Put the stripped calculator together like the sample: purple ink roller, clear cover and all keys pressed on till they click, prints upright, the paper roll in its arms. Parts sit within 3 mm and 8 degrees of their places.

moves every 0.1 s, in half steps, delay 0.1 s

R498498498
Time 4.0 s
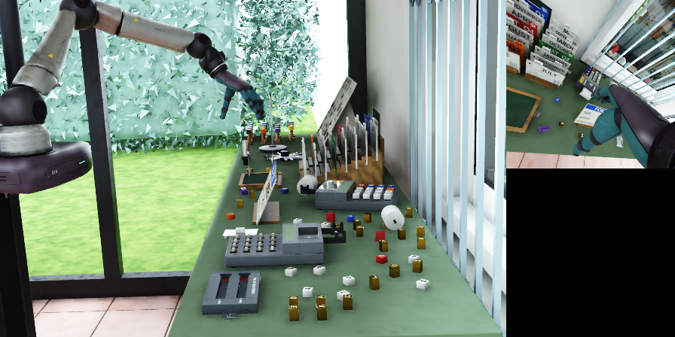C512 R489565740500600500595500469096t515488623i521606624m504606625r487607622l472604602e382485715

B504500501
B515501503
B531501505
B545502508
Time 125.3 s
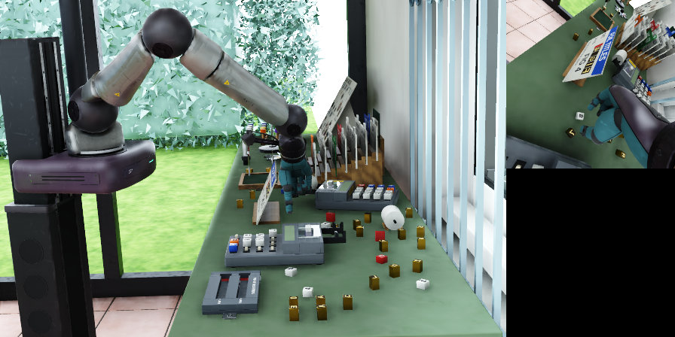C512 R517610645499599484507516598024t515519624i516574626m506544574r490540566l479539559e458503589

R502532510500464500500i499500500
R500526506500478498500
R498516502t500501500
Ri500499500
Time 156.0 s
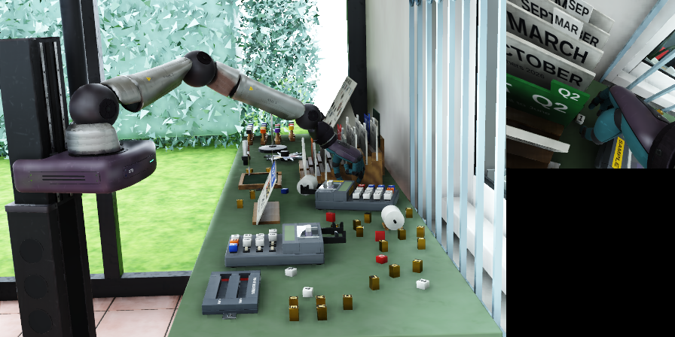C512 R567617740503598520599500485022t515521625i515573626m506544574r490540566l478539559e461527709

R498532508t500505500i500494500
R498520504t500505500
Rt500505500i500494500
Rt500505500i500494500
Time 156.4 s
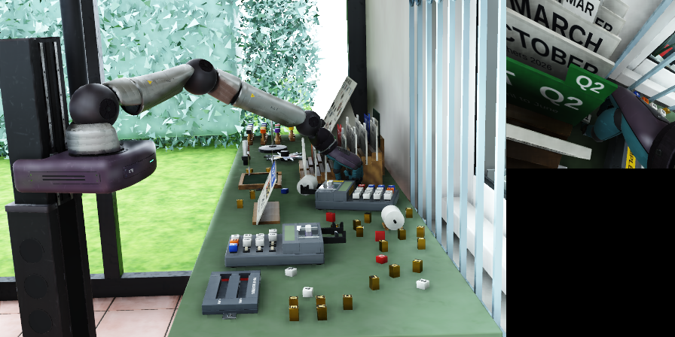C512 R567622742503598520599501484012t515527625i515566626m506544574r490540566l478539559e461533710

R498500498t499505500i500494500
Rt500505500i501494500
Rt500505500i501494500
Rt501504498i501495498
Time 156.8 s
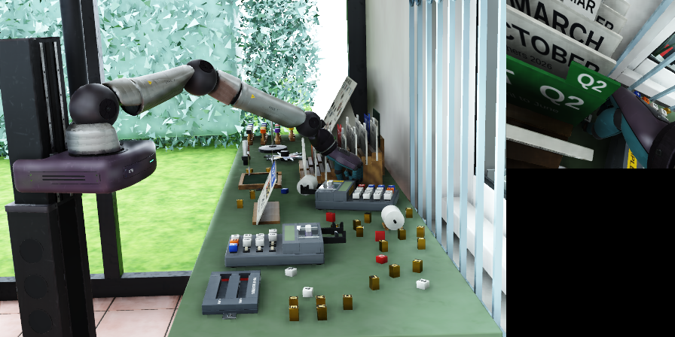C512 R567623742503598520599500484006t515531625i516561626m506544574r490540566l478539559e461533710

Rt501508497i501491497m500500497r500500498l501500498
Rt501512496i502488495r500500497
Ri501489496m500500497r500500497l501500497
Rt501513496m500500497r500500497
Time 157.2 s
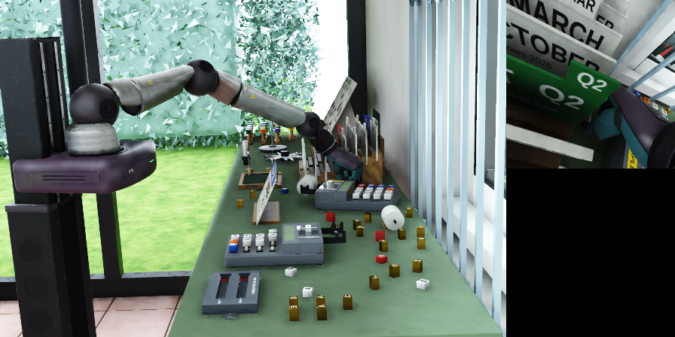C512 R567623742503598520599500484005t515531624i516559625m506544572r490540564l479539558e461533710

Rm500500497r500500497l501500497
R498496498m500500497r500500497
hold
Rt501512497m500500497r500500497l500500498
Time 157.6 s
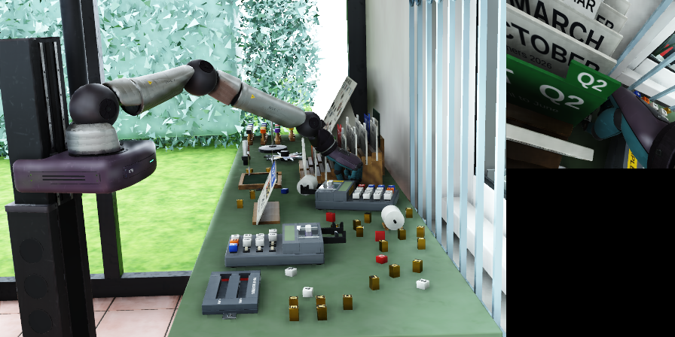C512 R567623742503598520599500484005t515532624i516560625m506544568r491540560l480539554e461533710

hold
hold
R496480498m500500497r499501498l500501499
R494458494
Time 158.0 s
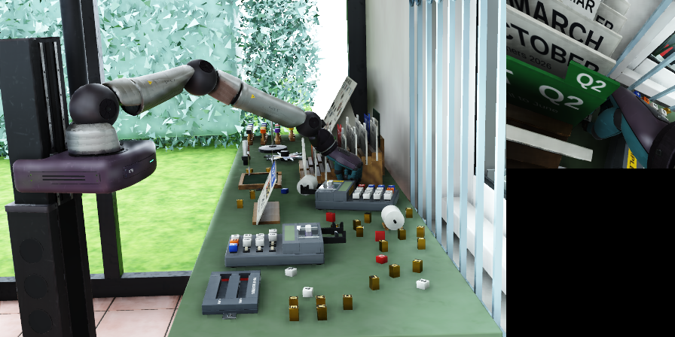C512 R567622742503598520599500484005t515532624i516560625m506544566r490540558l479539553e461533710

R484424478
R471396455m500501498r500502499l500501499
R454388421500498500500
R434394395
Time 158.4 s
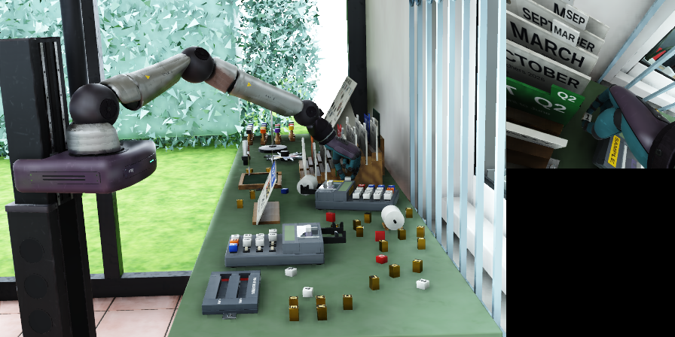C512 R564609737503598520599500484005t515532624i516560625m506545563r490542557l478541551e458518709

R419414372500496500500
R411432360500496500500
R407446354500496500500
R405454350500494500500
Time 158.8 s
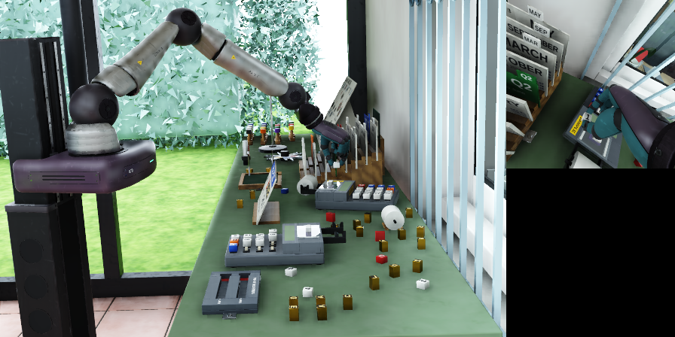C512 R554598719503598521599500485005t515532624i516560625m506545563r490542556l478541551e454499701

R403462350
R403466348500494502500
R403470348
R403472348500496502500
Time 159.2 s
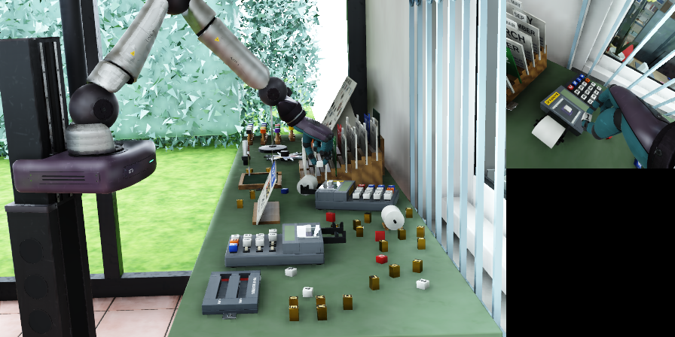C512 R540592696503598521599500488005t515532624i516560625m506545563r490542556l478541551e451479680

R405476350500496500500
R407478352500494500500
R411482356
R413484360500496500500e443470359
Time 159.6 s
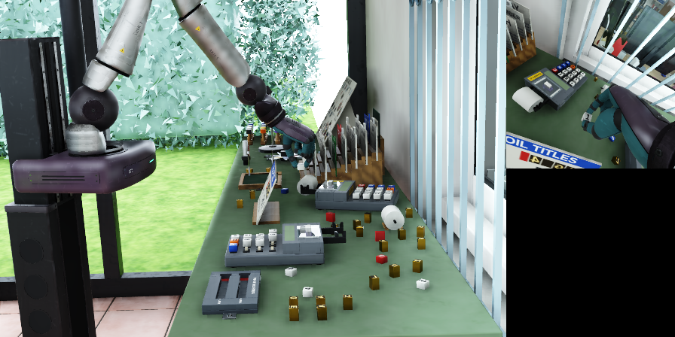C512 R525589673502598521599500490005t515532624i516560625m506545563r490542556l478541551e447468653

R417490366500496500500e437480373
R419494370e434488383
R421500372500496500500e432496383
R421506370500496500500e428502381
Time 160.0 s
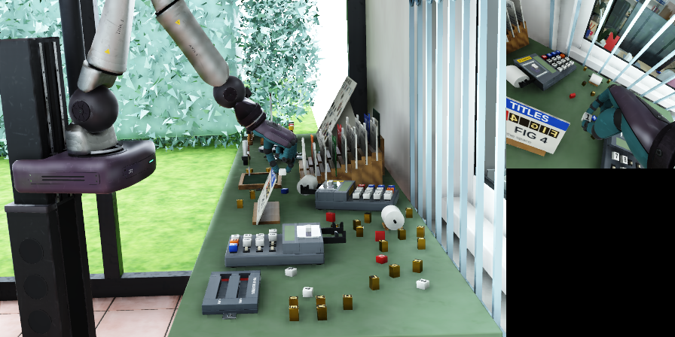C512 R511588650502598521600500492005t515532624i516560625m506545563r490542556l478541551e436464628

R419514368e424512378
R417530364500496500500e429526373
R417550364e437540367
R428574383500496500500e476550386
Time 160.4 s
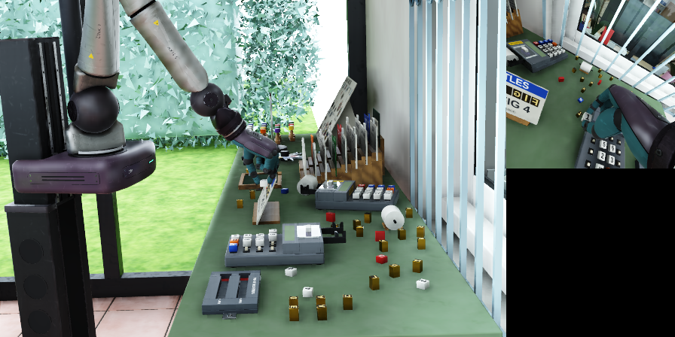C512 R499591629502598521600500494005t515532624i516560625m506545563r490542556l478541551e425467609

R442594411e522556410
R463592445e551552443
R479576472
R490550488
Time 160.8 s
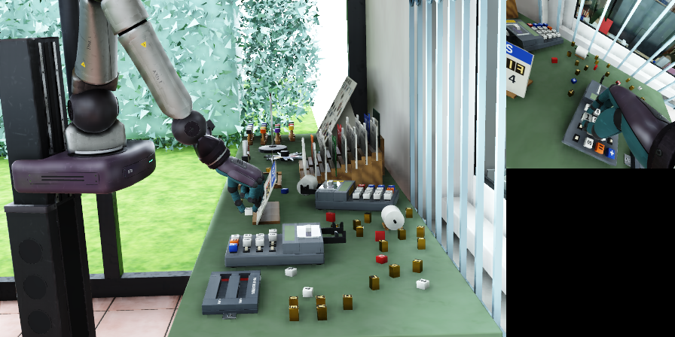C512 R492605618501598522600500495005t515532624i516560625m506545563r490542556l478541551e429475597

hold
hold
hold
hold
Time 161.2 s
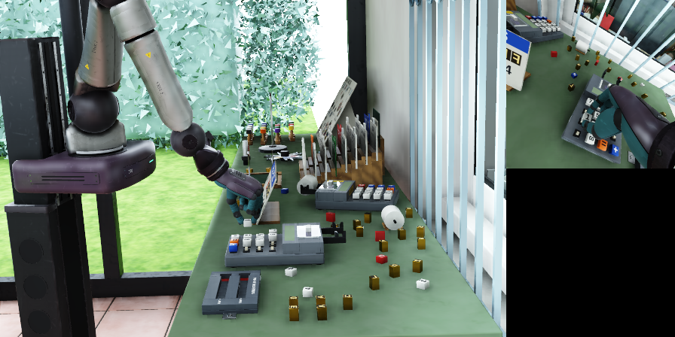C512 R492608618501598521600500495005t515532624i516560625m506545563r490542556l478541551e432477596

hold
hold
hold
R498500502
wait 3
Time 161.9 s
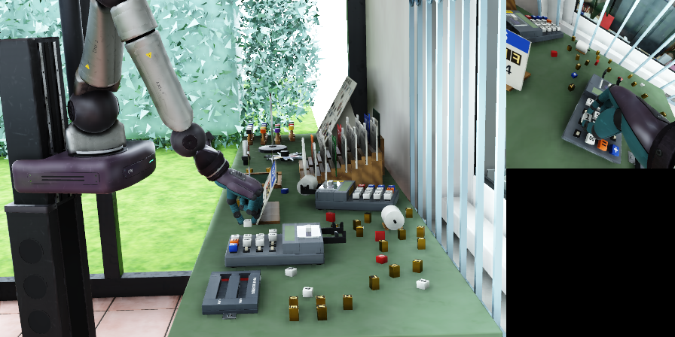C512 R492609618501598521600500495005t515532624i516560625m506545563r490542556l478541551e433477596

R498510500500502500500
R498522500t502516495i503485495r500501499l500501500
R498528500t502517494i503484494
R500528502500502500500i503483494
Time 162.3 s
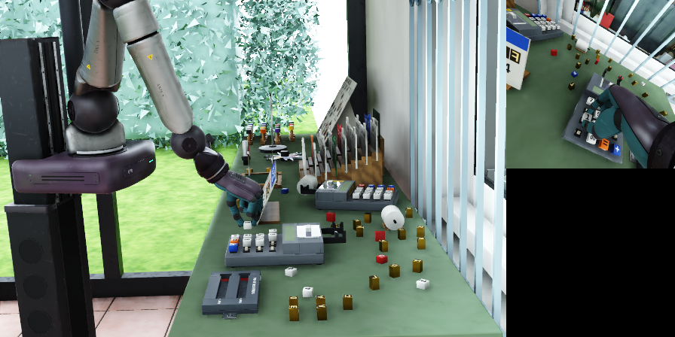C512 R492610618501598521600500495005t515532624i516560625m506545563r490542556l478542551e434477596

R498526500
R498524502
R498522500
R498518500
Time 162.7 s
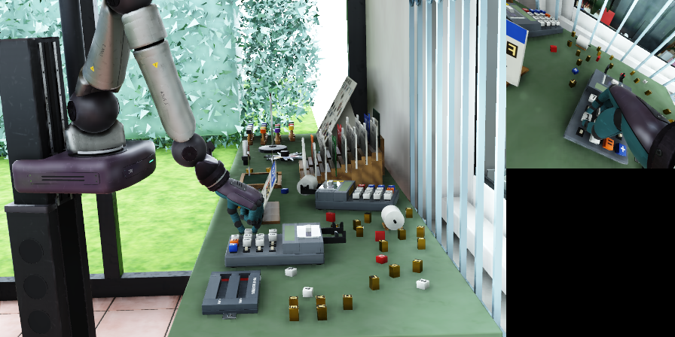C512 R492615618501598521600500494005t515533624i516560626m506545562r490543556l478542551e439481595

R498512500
hold
R498500500
R498492500
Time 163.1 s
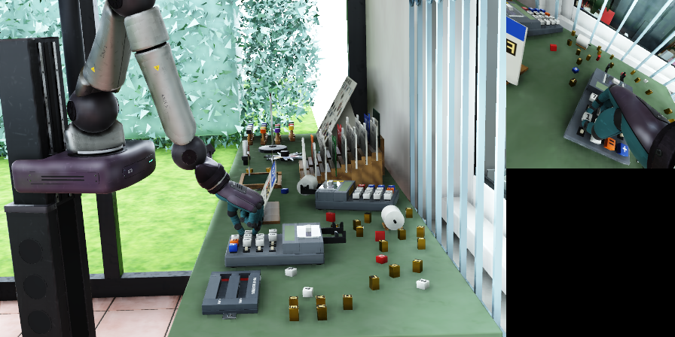C512 R492616618502598521600500494005t516532624i516560625m506545562r490543556l478542551e441482595

hold
R498492502
hold
hold
hold
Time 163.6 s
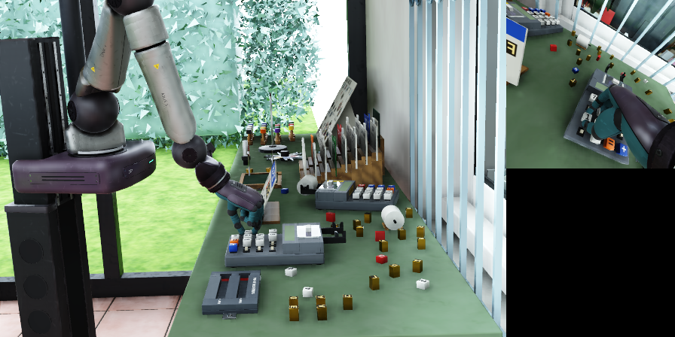C512 R492615618501598521600500494005t515532624i516560626m506545562r490543556l478542551e440481595

R498490500t501509498i501491498
R498484500t501500500i500499500
R498478500t500498500i500502500
R498474498t500496499i500504499
R504466486498506498500t500489500i500512499m500500502r500499502l500499501
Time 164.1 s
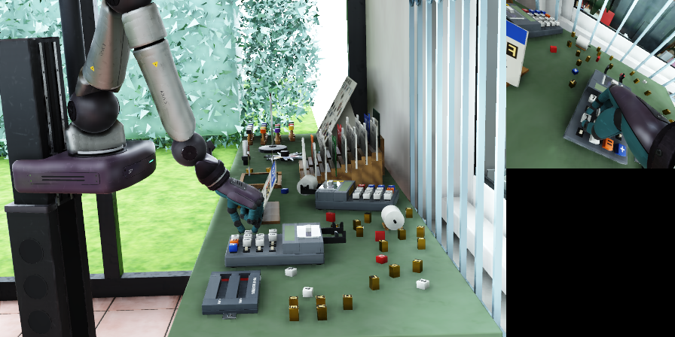C512 R492613618501598521600500494007t515531624i516561626m506545562r490543556l478542551e437479596

R515458466494516496500t500489500i499513500m500497504r500497503l501498505
R531460431488530494500m500499506r500498506l500499503
R546468401484544492500m500500506r500499504l501499505
R558480377480554492500m500500506l501499504
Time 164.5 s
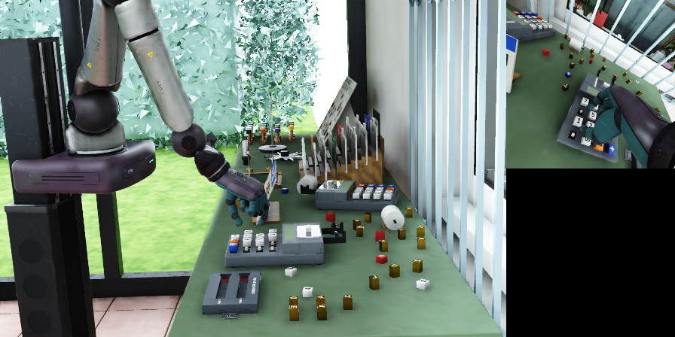C512 R494608614504598519599498487022t515521624i515573625m506543566r490540559l478540554e435475599

R565490367478560492500m500500506r500500502
R569502363474562493500r500500502l500499502
R567514365474562495500r500500502l500500502
R558532381476556498500r500500502
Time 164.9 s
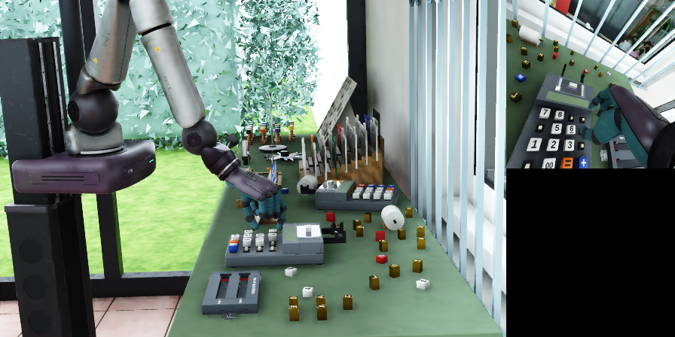C512 R505606591512599504589491456024t515519624i515575626m506544574r490540563l479539559e447476610

R548548403480546500500r500500502
R531554435486530500500r500500502
R517550462490518500500
R504534484
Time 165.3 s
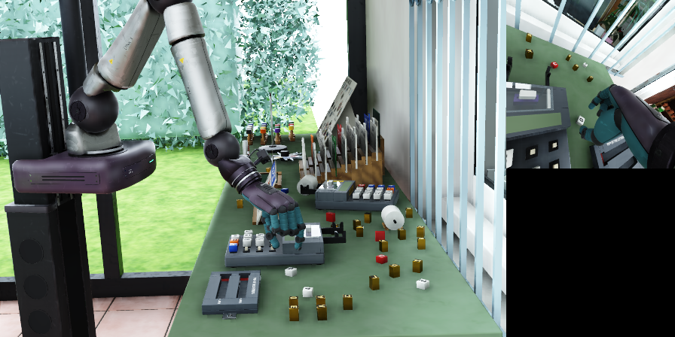C512 R512612577512599493577486438025t515519624i515575626m506544574r490540565l479539560e459482615

hold
hold
hold
hold
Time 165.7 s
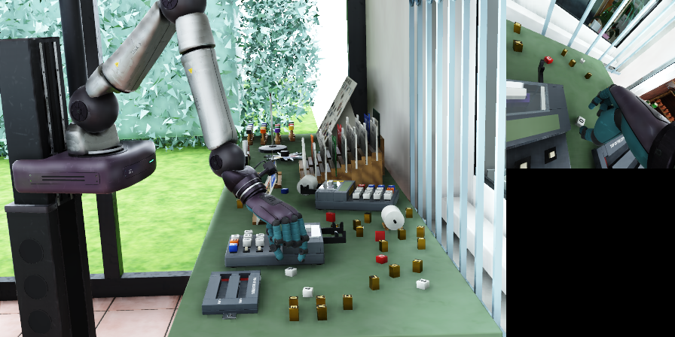C512 R513616575512599490575484436025t515519624i515575626m506544574r490540566l479539560e464487616

R498514500t500504501i500495500
R498528500
R498536500t500504500i500494500
R500534500t500505500i500494500
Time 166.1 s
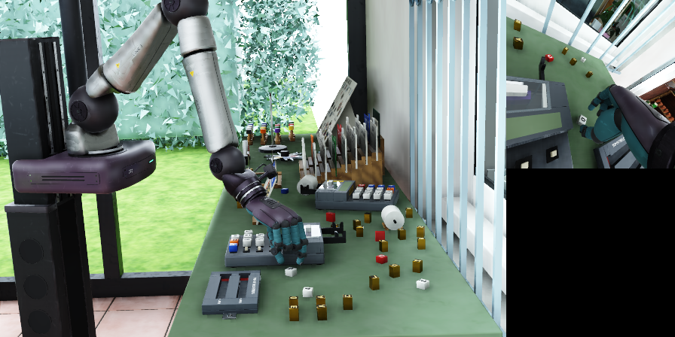C512 R513619575512599490575484436019t515523625i515571626m506544574r490540566l479539560e465488615

R498524500t500505500i500494500
Ri500494500
Rt499505500i500494500
Rt499505500i500494500
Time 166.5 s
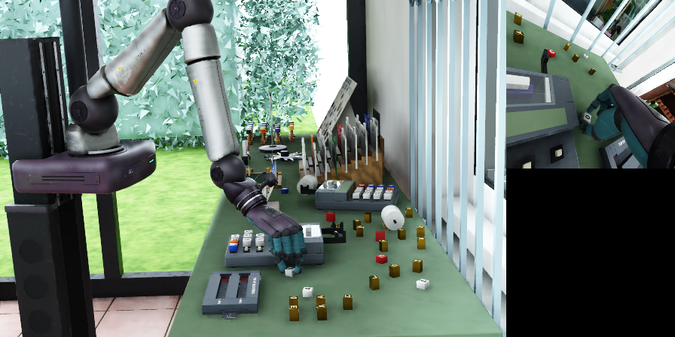C512 R513623575512599490575484436010t515528625i515563626m506544574r490540566l479539560e467492614

Rt500505500i501494500
Rt500501499i500498499
Rt501505498i501494498m500500499r500500499l500500499
Rt501510497i501490496m500500497r500500497l500500497
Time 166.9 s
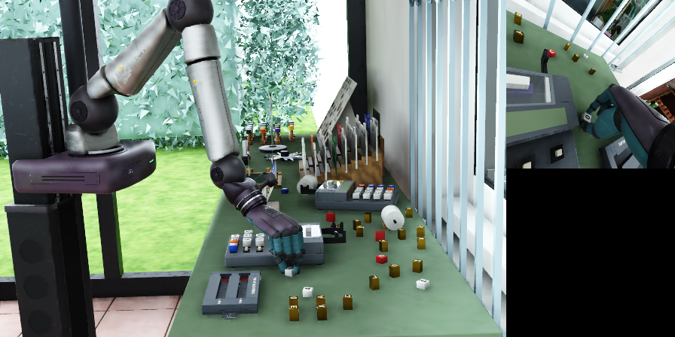C512 R513623575512599490575484436007t515530625i516560626m506544574r490540566l479539560e467492614

Rt501513496i502489496l501500497
Rt501512497m500500497r500500497
R498496500m500500497r500500497l501501498
R498484500m500500497l500500498
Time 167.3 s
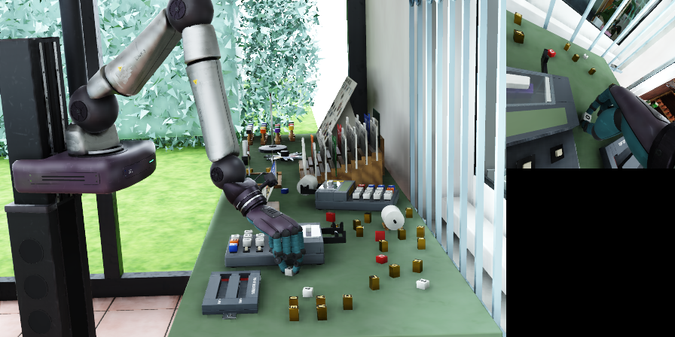C512 R513623575512599490575484436005t515531624i516559625m506544570r490540562l479540556e467492614

R496464504500502500500m500500497r500500497l500500498
R488432520500510500500m500500497r500500497l500500498
R475408538500522500500
R459408563500536500500m500500497r499501498l500501498
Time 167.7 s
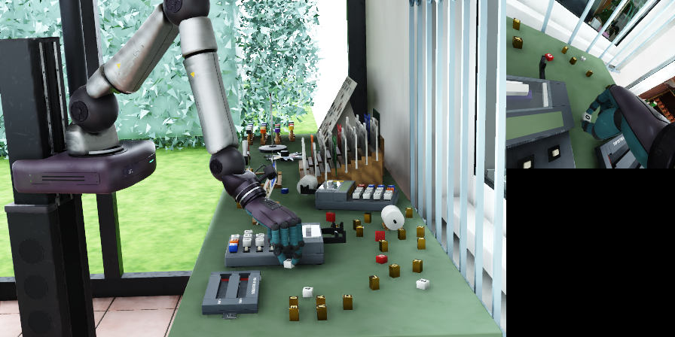C512 R512617576512599490574484434006t515531624i516559625m506544567r491540559l479540554e465488616

R446422583500548500500
R440444591500552500500m500500497r500501498l500501498
R442462589500552500500
R444474581500550500500
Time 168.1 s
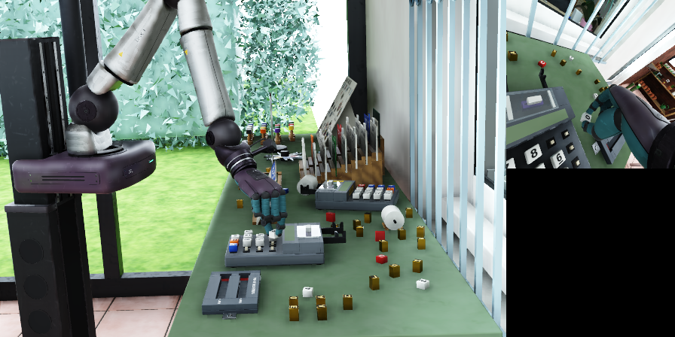C512 R504604589509599487553484417006t515531624i516559625m507544564r490541557l478541552e461477646

R448482577500548500500t502512497m500501499r499502499l500501499e477508656
R448488581500550500500e468496601
R444492589500554500500e463480541
R434500595500558502500e468476507
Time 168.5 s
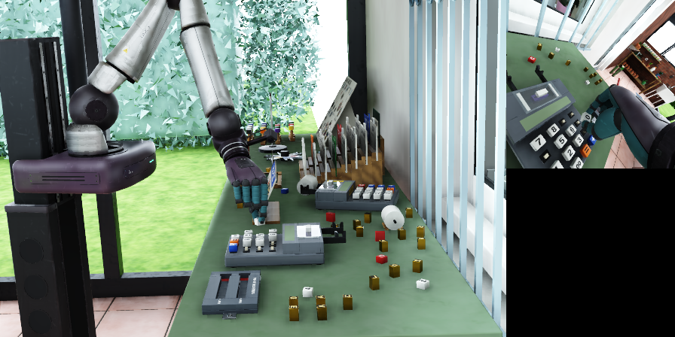C512 R497602602506599485530483406006t515531624i516559625m507545563r490543556l478542551e456477664

R430516599502560502500
R432530595502556504500
R449538573502542502500
R467540543500526502500
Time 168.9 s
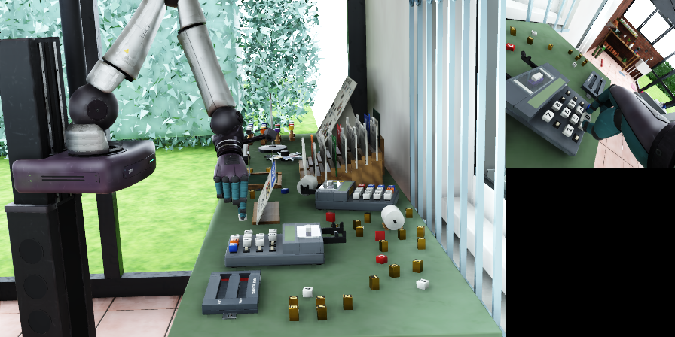C512 R488604615502599484504484401006t515531624i516559625m507545563r490543556l478542551e454475665

R484530518500514502500
hold
hold
hold
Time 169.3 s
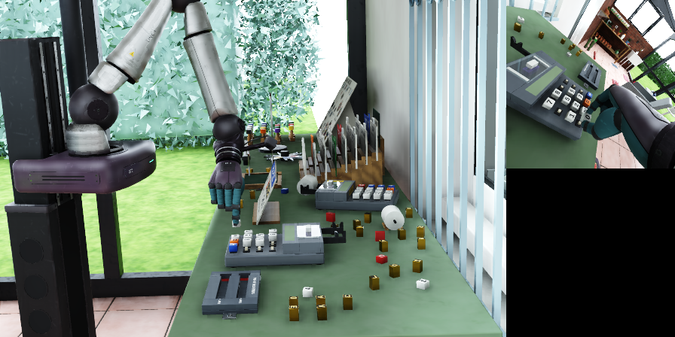C512 R485609618499599484496484401006t515531624i516559625m507545563r490543556l478542551e458479667

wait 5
R496500498
hold
hold
R498498498
hold
hold
R498510500500502500500
R496522500500504500500
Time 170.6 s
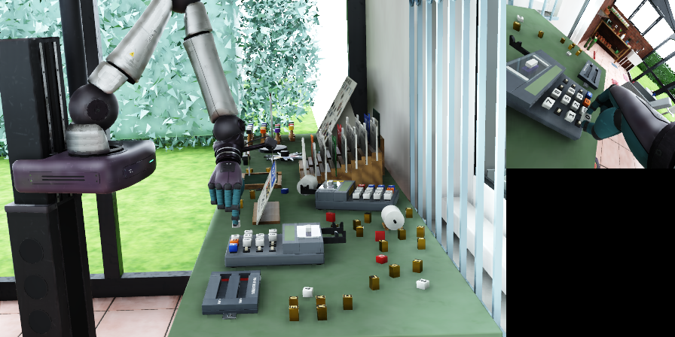C512 R485609618499599484495484401006t515531624i516559625m507545563r490543556l478542551e458479667

R496530500
R496528498
R498522498
R498516498
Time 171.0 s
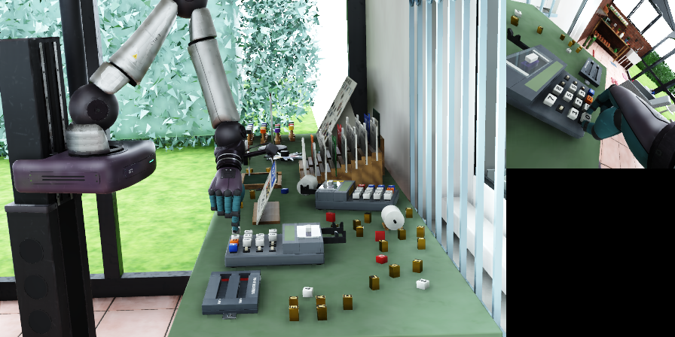C512 R484613618499599484494484401006t515531624i516559625m507545563r490543556l478542551e462483668

R498512500
R498508500
hold
hold
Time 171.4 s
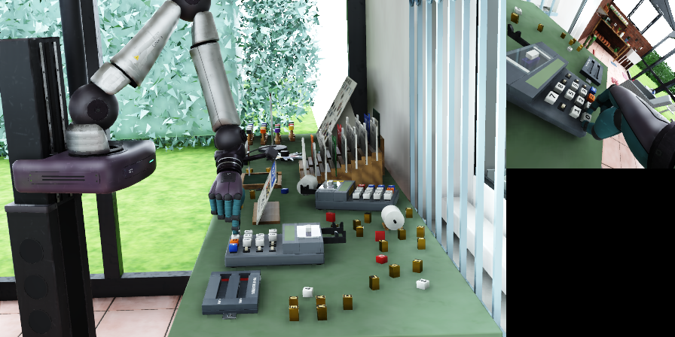C512 R484615618499599484494484401006t515531624i516559625m507545563r490543556l478542551e463484669

hold
Rt501506499i501495499
Rt500499500i500499500
Rt500498500i500502500
Rt500498500
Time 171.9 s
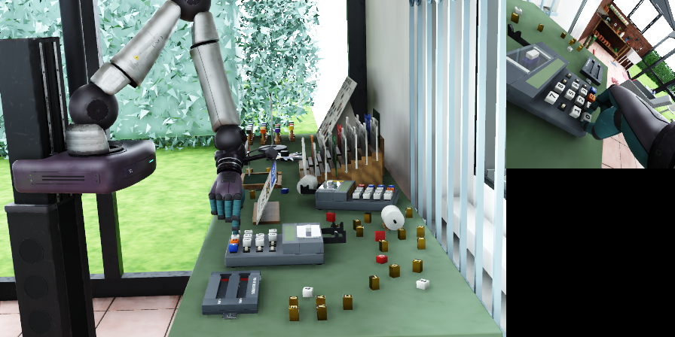C512 R484615618499599484494484401007t515531625i516560625m507545563r490543556l478542551e463484669

Rt500499500
R498500498
Ri499502500
R500500500
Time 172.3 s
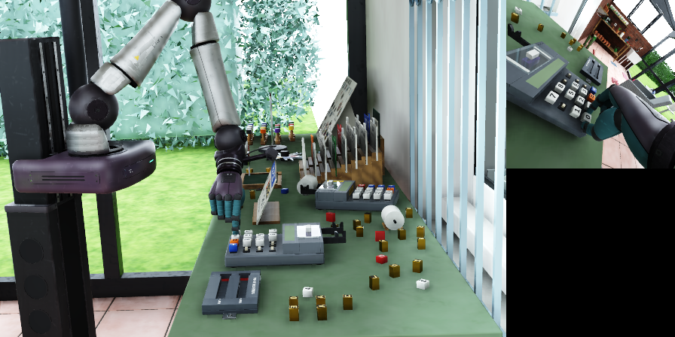C512 R484615619499599484494484401009t515529625i516560625m507545563r490543556l478542551e463484669

R500498500i499503501
R500494500
R498484498510500498500
R498472492526500497500i500503500e465450445
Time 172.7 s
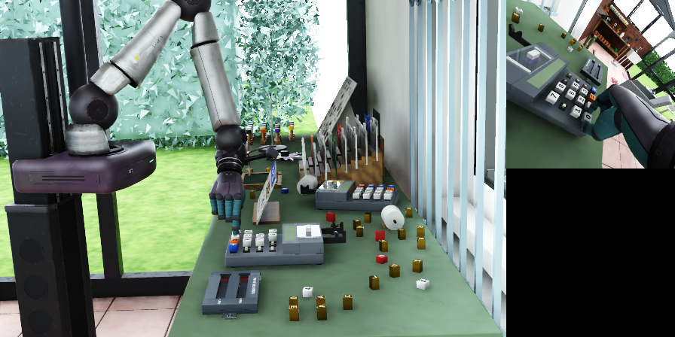C512 R485615619499599484494484401010t515529625i515561625m507545563r490543556l478542551e463484669

R496468490534500497500e457442429
Rm500498503r500499504l501498502
Rt500501500m500499503l500499503
Rm500499507r500498507l501498506
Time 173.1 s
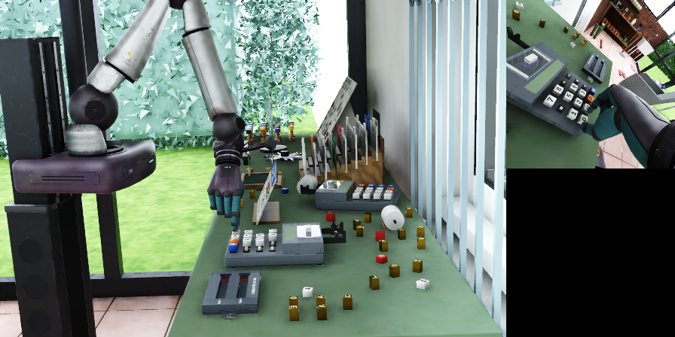C512 R484611618500600499494499400010t515529625i515564625m507544565r490542559l478541553e457476660

Rm500501505l500499504
R498498498m500500504r500501503
R498498498m500500502r500500502l500500502
R498500498t500505500i500496500m499499505r500499503l501499503
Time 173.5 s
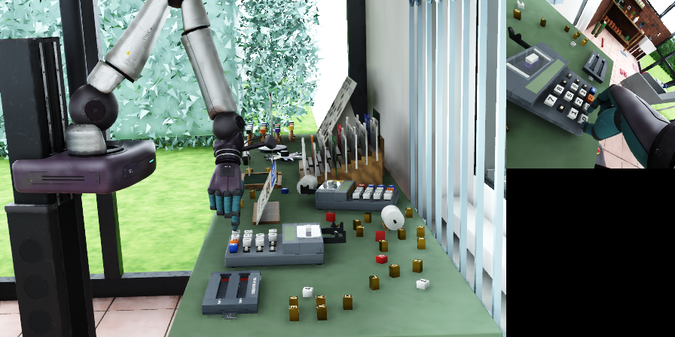C512 R485611618500600499494499400010t515529625i516564625m507544570r490541563l478540557e457476660

R498502498
R498506498502500500500t500505500i500496500
R498508498t500504499i500496499
R498508498t501516494i502484494m500500498r500501498l500501498
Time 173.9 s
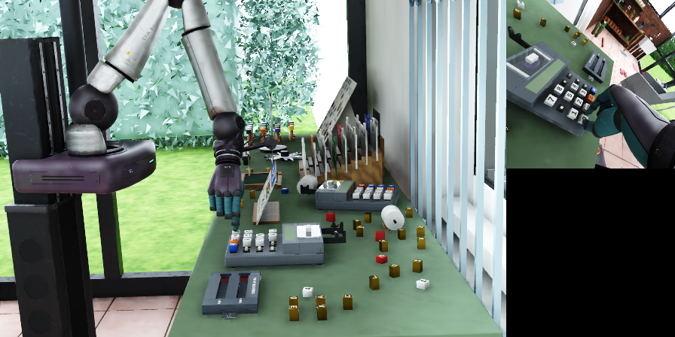C512 R485611618500600500494500400001t515535624i516560625m506543574r490540566l479539560e458476659

R498508500t500506498i501494498m500500499r500500499l500501500
R498510500t502516494i503486494m500500497r500500498l500501498
R498512500t502518493i503484493m500500497r500500497l501500497
R498514498t501509497i501492497l501501497
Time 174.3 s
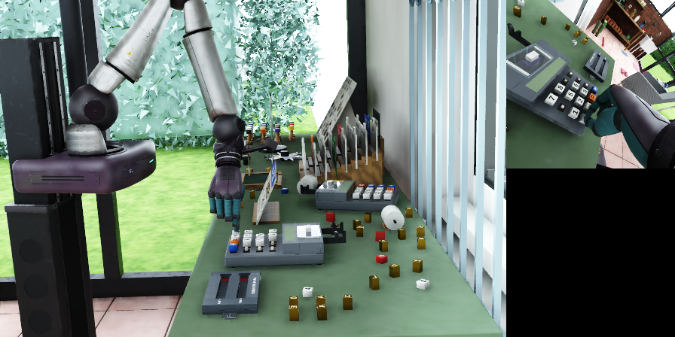C512 R485613618500600500494500400000t516543622i518553623m506543572r490540564l478540558e459477660

R496516498t499492503i498506503m500500503r500500502l500499502
R496518498t500501500i499499500m500500502r500500503l500500503
Rt501509497i501492497m500501499r500501499l500500499
Rt501508497m500500497r500500497
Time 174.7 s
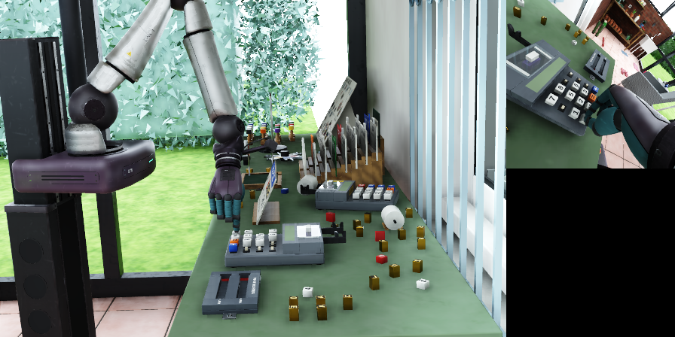C512 R485613618501600500494500400000t515542622i517552623m506543573r490540565l478539559e459478660

Rt501505498i501496498m500500497r500500497
Rt501502499i500498499m500500497r500500497l501501498
Ri500499500m500500497l501501498
Rt501506498i501495498m500500497r500500497l501501498
R496512500t501503499i501497499m500500499r500500499l500500499
R496504500t500493501i499507501m500500502r500500502l501500502
